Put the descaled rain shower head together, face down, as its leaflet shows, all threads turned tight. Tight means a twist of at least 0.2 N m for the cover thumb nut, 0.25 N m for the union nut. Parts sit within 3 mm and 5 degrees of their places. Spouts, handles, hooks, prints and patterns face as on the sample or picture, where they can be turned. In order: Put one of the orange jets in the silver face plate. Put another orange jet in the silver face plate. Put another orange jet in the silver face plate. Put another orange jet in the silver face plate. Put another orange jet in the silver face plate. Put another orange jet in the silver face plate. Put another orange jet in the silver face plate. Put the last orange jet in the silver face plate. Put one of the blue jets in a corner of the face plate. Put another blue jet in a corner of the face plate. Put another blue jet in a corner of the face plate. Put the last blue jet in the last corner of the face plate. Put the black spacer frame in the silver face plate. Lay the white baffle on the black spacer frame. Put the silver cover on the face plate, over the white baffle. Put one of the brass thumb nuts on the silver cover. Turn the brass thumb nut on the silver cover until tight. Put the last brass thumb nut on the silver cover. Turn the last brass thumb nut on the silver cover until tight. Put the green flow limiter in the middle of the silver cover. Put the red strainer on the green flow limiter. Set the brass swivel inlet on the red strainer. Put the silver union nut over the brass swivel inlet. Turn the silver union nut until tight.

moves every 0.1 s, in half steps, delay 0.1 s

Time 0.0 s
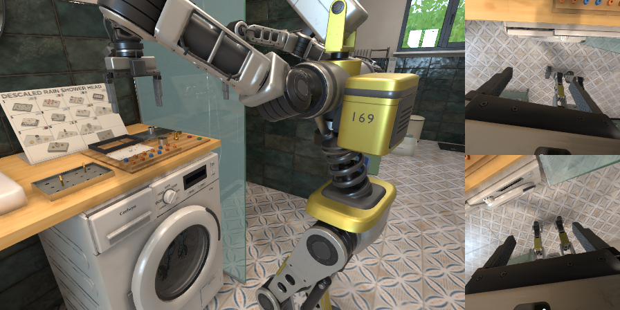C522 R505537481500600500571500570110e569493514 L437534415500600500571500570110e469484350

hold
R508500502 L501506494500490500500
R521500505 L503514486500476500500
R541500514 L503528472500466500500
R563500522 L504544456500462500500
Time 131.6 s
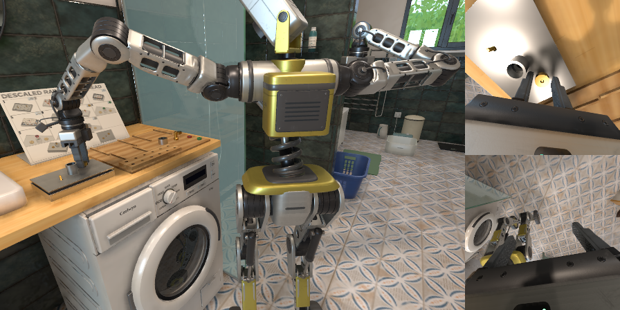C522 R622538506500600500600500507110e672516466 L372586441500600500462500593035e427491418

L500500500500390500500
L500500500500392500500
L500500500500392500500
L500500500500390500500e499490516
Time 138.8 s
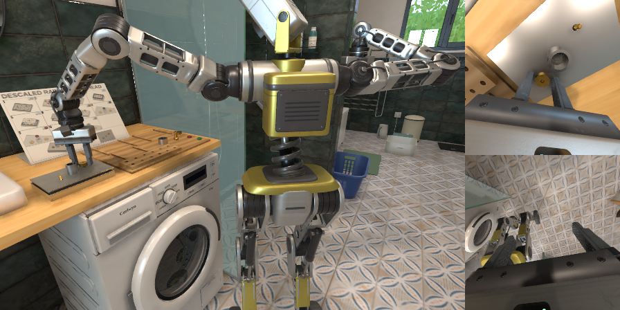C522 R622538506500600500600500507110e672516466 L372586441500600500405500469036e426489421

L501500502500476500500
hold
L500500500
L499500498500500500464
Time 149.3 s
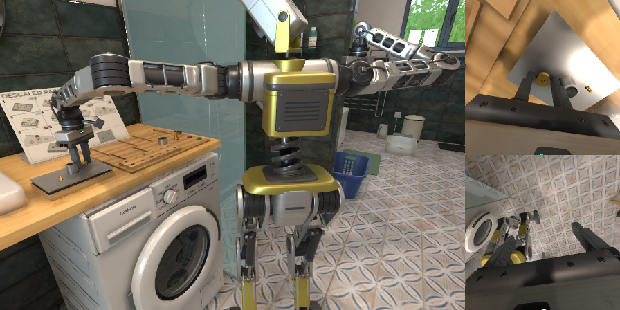C522 R622538506500600500600500507110e672516466 L372586441500600500491500400035e429511403

L500500500500400500500
L500500500500394500500
L500500500500394500500
L500500500500394500500
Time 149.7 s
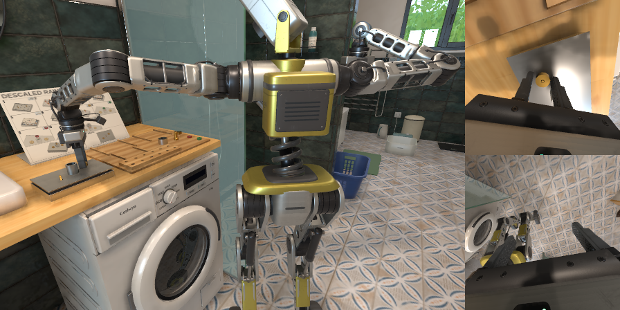C522 R622538506500600500600500507110e672516466 L372586441500600500552500415035e429509404

L500500500500392500500
L500500500500392500500
L500500500500394500500
L500500500500394500500
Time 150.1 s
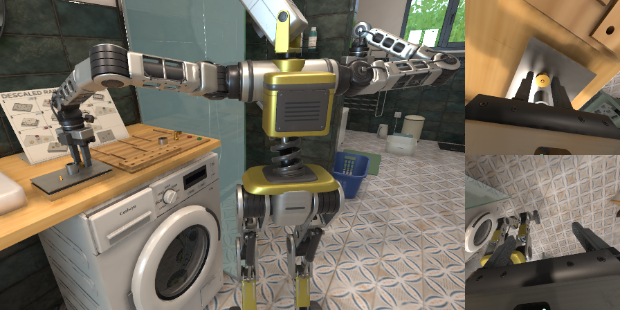C522 R622538506500600500600500507110e672516466 L372586441500600500597500477035e429506405

L500500500500392500500
L500500500500392500500
L500500500500394500500
L500500500500394500500
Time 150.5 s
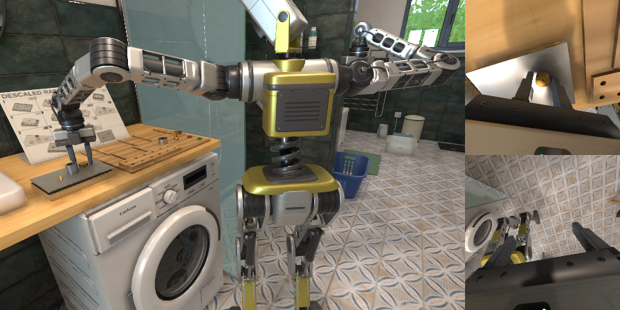C522 R622538506500600500600500507110e672516466 L372586441500600500585500552035e428503407

L501500502502392499500
L500500500502392499500
L500500500500394500500
L500500500500394500500
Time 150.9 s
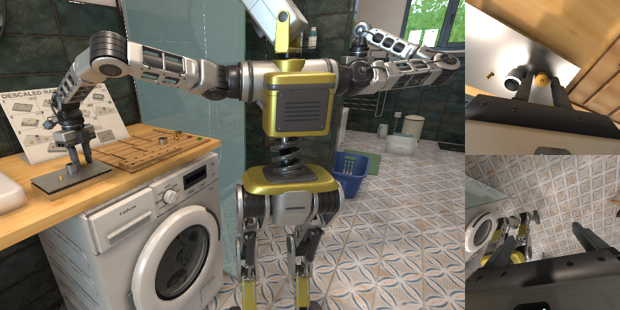C522 R622538506500600500600500507110e672516466 L372586441500600500514500599035e428499410

L500500500500394500500
L500500500500392500500
L500500500500392500500
L500500500500394500500
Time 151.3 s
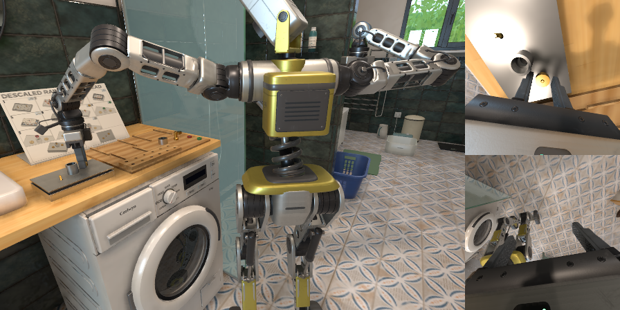C522 R622538506500600500600500507110e672516466 L372586441500600500440500580035e427495413

L500500500500394500500
L500500500500394500500
L500500500500394500500
L500500500500394500500
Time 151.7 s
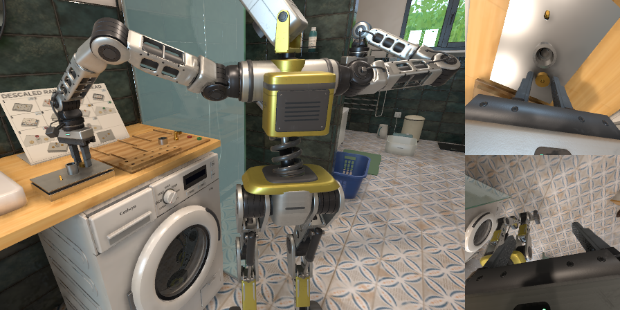C522 R622538506500600500600500507110e672516466 L372586441500600500403500524035e427492417

L500500500500392500500
L500500500500400500500
L500500500500438500500
L500500500500476500500
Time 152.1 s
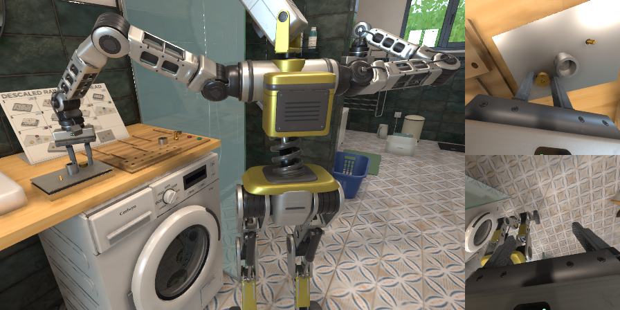C522 R622538506500600500600500507110e672516466 L372586441500600500417500444035e426488422

hold
L500500500
L500500500500502500465
hold
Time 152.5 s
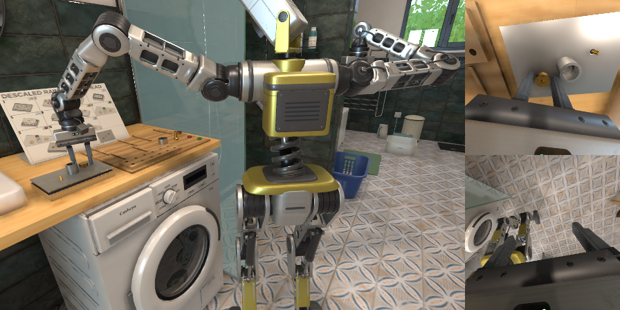C522 R622538506500600500600500507110e672516466 L372586441500600500420500440035e426488422

L500500500500510500500
L500500500500546500500
L500500500500582500500
L500500500500602500500
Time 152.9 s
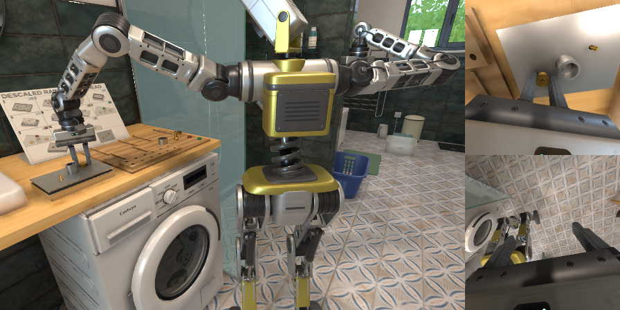C522 R622538506500600500600500507110e672516466 L372586441500600500412500452024e426489421

L500500500500606500500
L500500500500608500500
L500500500500608500500
L500500500500608500500
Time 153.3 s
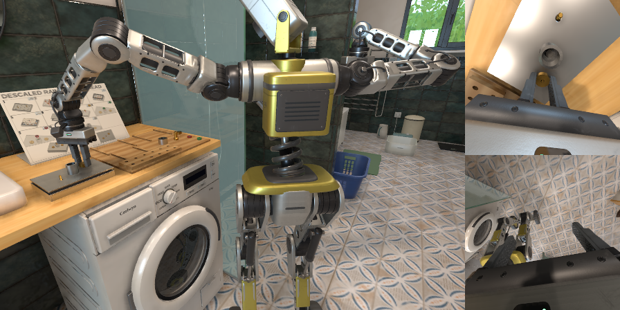C522 R622538506500600500600500507110e672516466 L372586441500600500407500536024e427494415

L500500500500606500500
L500500500500606500500
L500500500500608500500
L500500500500608500500
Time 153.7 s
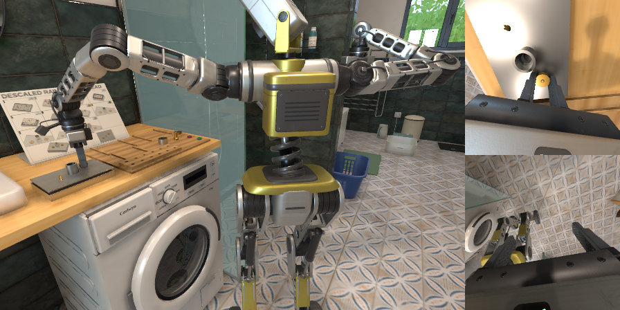C522 R622538506500600500600500507110e672516466 L372586441500600500451500587024e428497412

L498500501500608500500
L498500501500608500500
L498500501500608500500
L498500501500608500500
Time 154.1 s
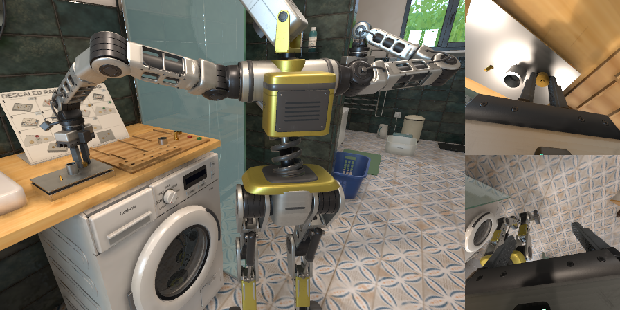C522 R622538505500600500600500507110e672516466 L372587441500600500537500593024e428502408

L498500501500608500500
L498500501500608500500
L498500501500608500500
L498500501500608500500
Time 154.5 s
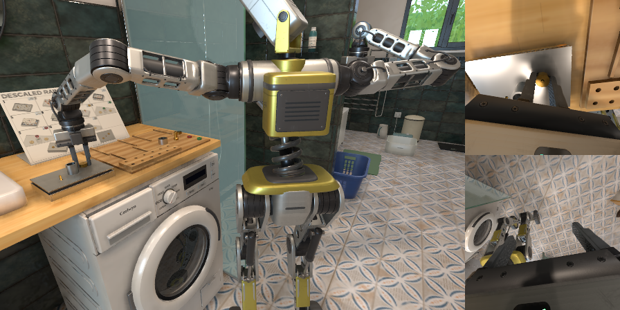C522 R622538505500600500600500507110e672516466 L372587441500600500592500539024e429505406

L499500503500606500500
L501500502500606500500
L501500502500608500500
L501500502500608500500
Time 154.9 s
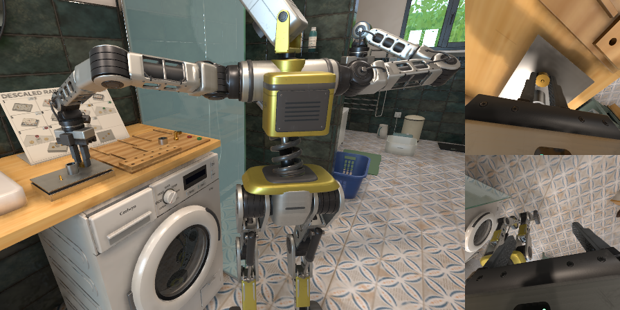C522 R622538505500600500600500507110e672516466 L372587441500600500593500463024e429508404

L501500502500608500500
L501500502500608500500
L501500502500604500500
L501500502500584500500
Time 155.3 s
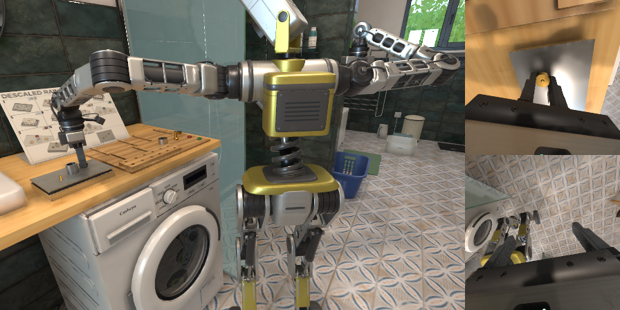C522 R622538505500600500600500507110e672516466 L372587441500600500547500412024e429510403

L501500502500560500500
L500500500500550500500
L500500500500546500500
L500500500500530500500
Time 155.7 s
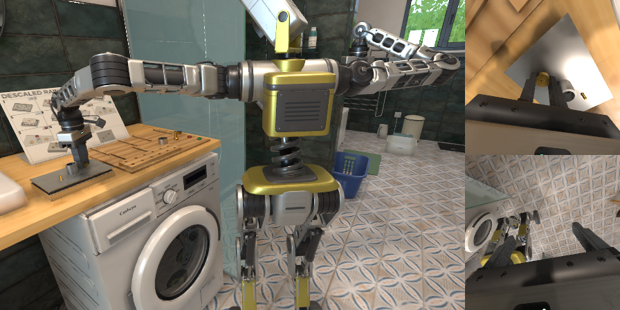C522 R622538505500600500600500507110e672516466 L372587441500600500500500400024e429511403

hold
hold
L500500500500516500500
L500500500500528500500
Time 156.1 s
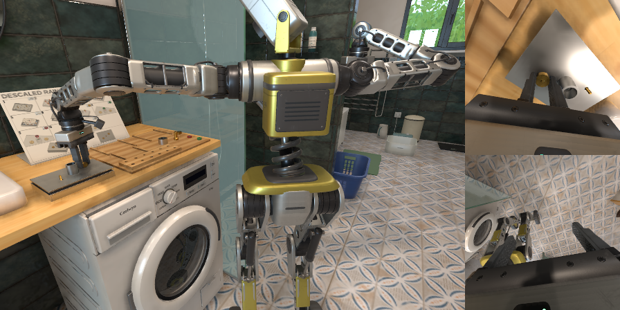C522 R622538506500600500600500507110e672516466 L372587441500600500489500401024e429512403

L500500500500522500500
hold
hold
L500500500500504500511
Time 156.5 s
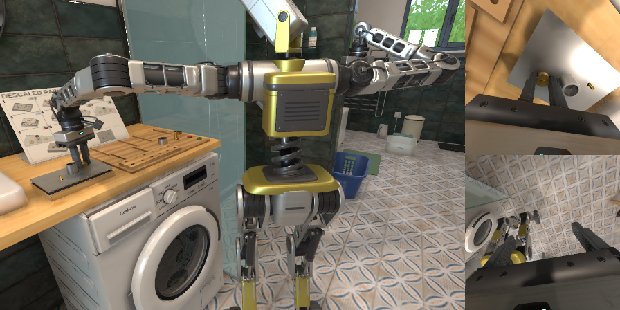C522 R622538506500600500600500507110e672516466 L372587441500600500478500403024e429512403

hold
L500500500500504500500
hold
L500496500
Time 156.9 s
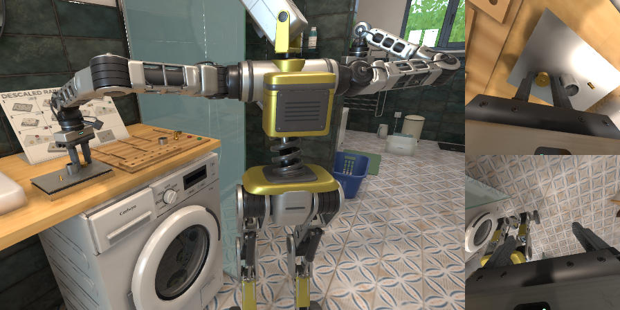C522 R622538506500600500600500507110e672516466 L372587441500600500476500403035e429512403

L500484500
L504468503
L512452519500494500500
L522444540500486500500
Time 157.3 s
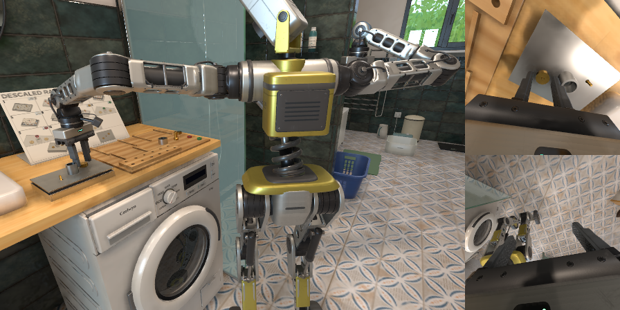C522 R622538506500600500600500507110e672516466 L372583442500600500476500403035e430511402

L534458570500478500500
L546480589500474500500
L550494598500472500500
L550498598500472500500
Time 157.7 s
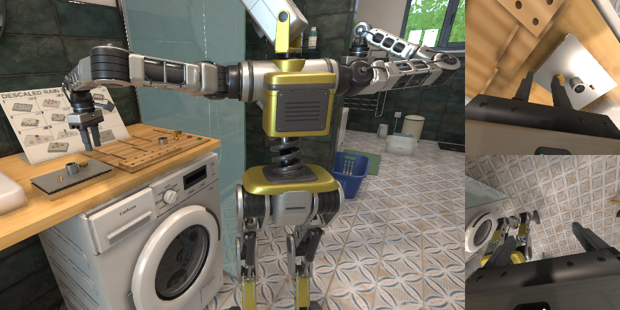C522 R622538505500600500600500507110e672516466 L379575455500600500490500401035e429507405

L551500600499472498500
L551502600499470498500
L551502600502470499500
L553500599502472499500
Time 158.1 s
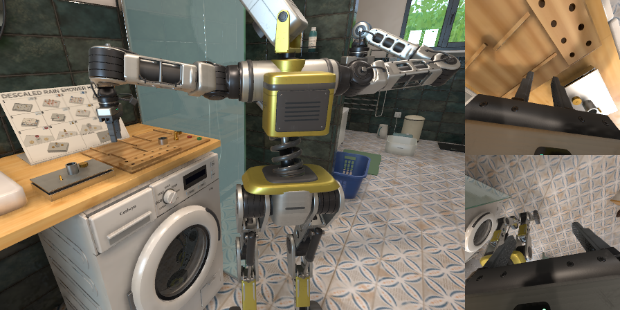C522 R622538506500600500600500507110e672516466 L391575479500600499513499401035e422507417

L553500599500472500500
L550500598500470500500
L550500598500470500500
L550500598500472500500
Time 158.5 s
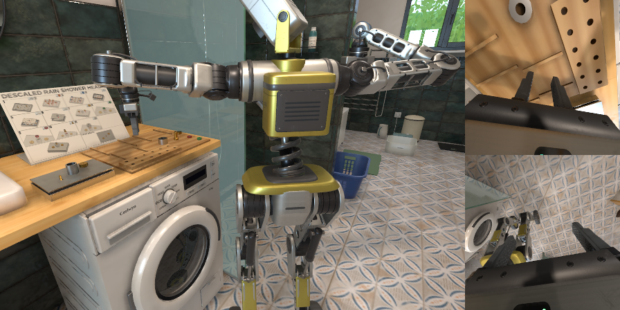C522 R622538506500600500600500507110e672516466 L402574500500600500534500406035e415513432

L551500600500472500500
L551500600502470499500
L551500600503470501500
L550500598501472502500
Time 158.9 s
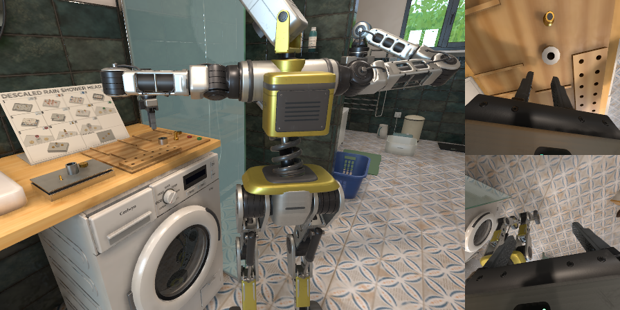C522 R622538506500600500600500507110e672516466 L412574518500600499550499414035e413520446

L550502598500472500500e514536600
L550506598500472500500e522526599
L547516591500472500500
L541528578500472500500
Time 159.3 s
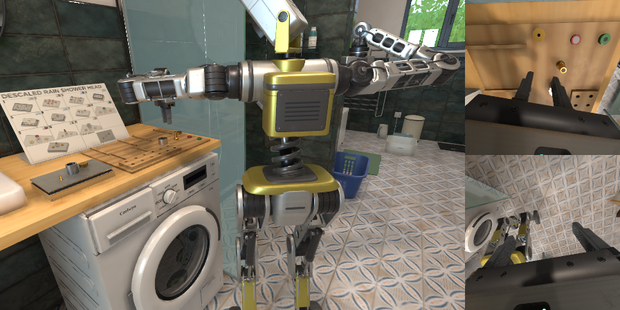C522 R622538506500600500600500507110e672516466 L422575539500600500567500426035e416528468

L526534552502472499500
L512532525503474501500
L503520505501484502500
L500508500500494500500
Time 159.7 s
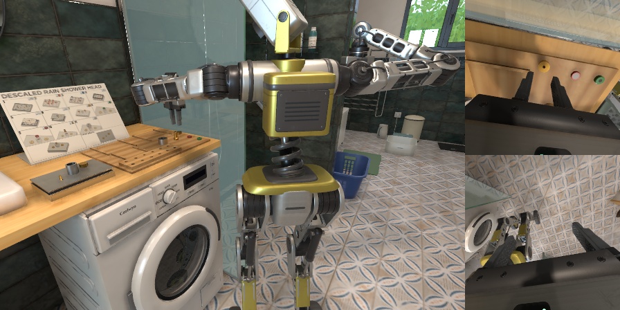C522 R622538506500600500600500507110e672516466 L429582551500600500582500443035e421532480

hold
hold
L504508503500494500500
L507518505500488500500
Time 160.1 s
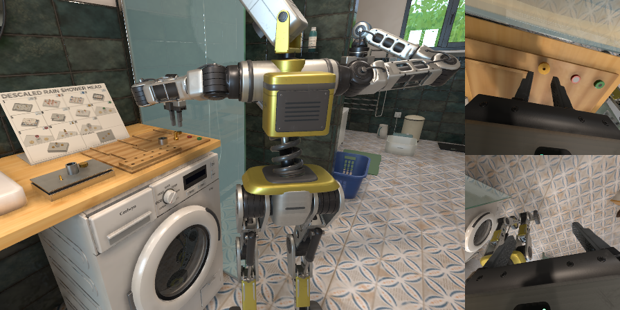C522 R622538506500600500600500507110e672516466 L429582551500600500583500444035e421532480

L508534507500486500500
L507544505500488500500
L504540503500492500500
L500528500
